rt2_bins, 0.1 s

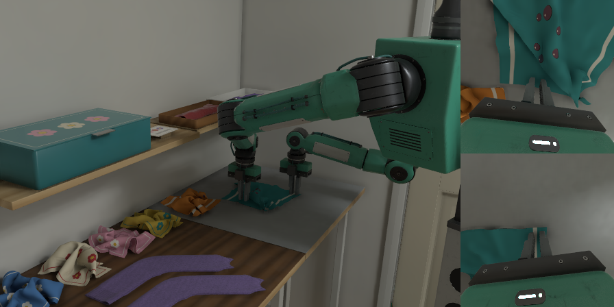R 609 -119 14, 0 -1 -100, -94 -34 1, 11. L 670 85 22, 0 0 -100, -94 -34 0, 11. Base. Camera -526 1200 689, 72 -63 -30, -65 -76 3

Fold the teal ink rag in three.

0 128 128 128 128 128 128 229 128 128 126 128 128 128 229 128 128 128
